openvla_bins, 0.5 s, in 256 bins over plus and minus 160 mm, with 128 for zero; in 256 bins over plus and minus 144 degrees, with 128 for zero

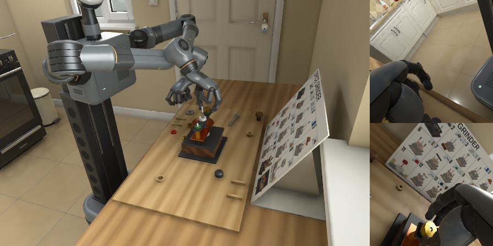R 79 -58 968, 2 92 40, 89 17 -42, 29, tips 16 25 124, 26 70 124, 6 70 125, -13 41 59. L -20 -87 1224, 7 85 53, 78 -38 50, 30, tips 17 -15 108, 27 -78 109, 6 -44 74, -13 -40 66. Base. Camera 610, -7 -85 -52

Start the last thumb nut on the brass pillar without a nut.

113 95 130 129 119 123 103 128 128 128 128 128 128 128 128 128 128 128 132 128 128 128 128 128 128 80 128 128 128 128 128 128 128 128 128 128 128 128 128 128 128
